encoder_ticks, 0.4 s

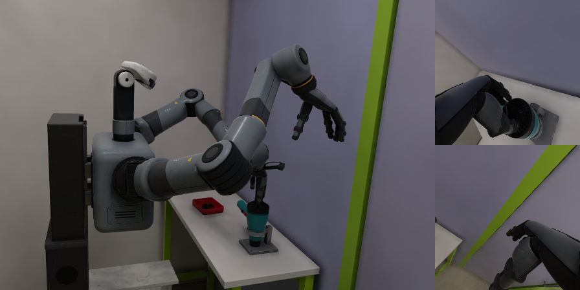R joints 90 85 -42 106 92 -98 44, 540 -276 524, 0 0 -100, 100 0 0, 96, tips 17 -13 122, 29 106 123, 6 107 125, -18 107 121. L joints 115 45 -108 110 89 -89 145, 563 87 210, 1 -1 -100, -47 -89 0, 41, tips 17 -18 124, 26 -76 125, 6 -76 124, -13 -40 67. Torso joints 615. Base. Camera -50 -1192 717, 31 92 -22, 95 -31 6
3074,3017,1570,3251,3093,937,2544,96,17,-13,122,29,106,123,6,107,125,-18,107,121,3354,2560,819,3303,3057,1030,3692,41,17,-18,124,26,-76,125,6,-76,124,-13,-40,67,615,0,0,2048

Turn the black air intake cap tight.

3074,3018,1570,3252,3094,936,2544,96,17,-13,122,29,106,124,6,107,125,-18,107,121,3360,2445,815,3100,3303,920,3916,36,17,-19,124,26,-73,125,6,-74,124,-13,-40,66,615,0,0,2048
